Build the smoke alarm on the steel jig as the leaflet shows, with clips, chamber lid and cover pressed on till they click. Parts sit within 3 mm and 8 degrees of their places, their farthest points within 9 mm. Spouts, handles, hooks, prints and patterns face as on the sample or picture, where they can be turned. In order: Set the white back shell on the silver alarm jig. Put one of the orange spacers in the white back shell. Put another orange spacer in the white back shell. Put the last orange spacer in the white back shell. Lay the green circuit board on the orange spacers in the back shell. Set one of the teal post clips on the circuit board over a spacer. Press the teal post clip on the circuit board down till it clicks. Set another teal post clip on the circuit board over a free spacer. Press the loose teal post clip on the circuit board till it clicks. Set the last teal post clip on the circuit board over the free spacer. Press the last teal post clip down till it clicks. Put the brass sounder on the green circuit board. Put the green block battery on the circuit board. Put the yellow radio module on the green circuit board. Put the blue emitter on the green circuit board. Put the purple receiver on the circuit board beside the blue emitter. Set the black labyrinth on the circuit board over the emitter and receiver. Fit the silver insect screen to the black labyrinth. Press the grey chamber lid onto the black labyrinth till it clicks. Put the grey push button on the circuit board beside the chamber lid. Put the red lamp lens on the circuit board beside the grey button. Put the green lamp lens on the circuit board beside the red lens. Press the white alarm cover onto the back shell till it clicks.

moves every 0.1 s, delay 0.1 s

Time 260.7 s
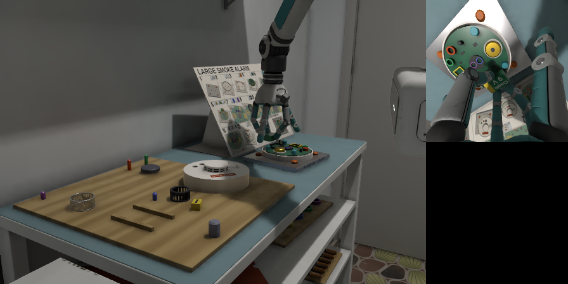C513 R545562541499600500425500567025t500479647i600468640m512516646r489516646l400467640e570437464

R501505500
hold
hold
hold
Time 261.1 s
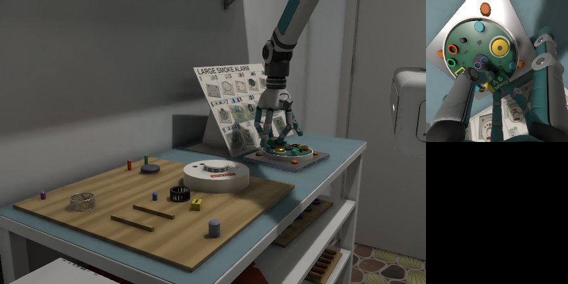C513 R546565542500600500426500567025t500479647i600468640m512516646r489516646l400467640e570439466

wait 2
R500498497
Rm499487494r500490496
hold
R500499499
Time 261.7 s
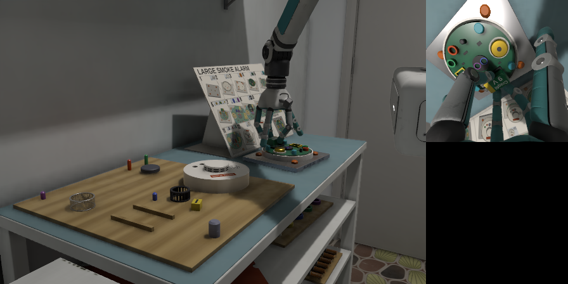C513 R546565542500600500426500567025t500479647i600468640m512516646r488516646l400467640e570439466

hold
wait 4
R502499500500499499500
R504499502
hold
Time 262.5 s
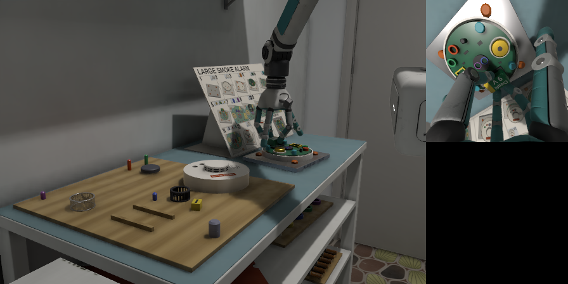C513 R546565542500600500425500566025t500479647i600468640m512516646r488516645l400467640e570439466

R502500499t500516491r499490497
R501502498
R500504499
R500504499
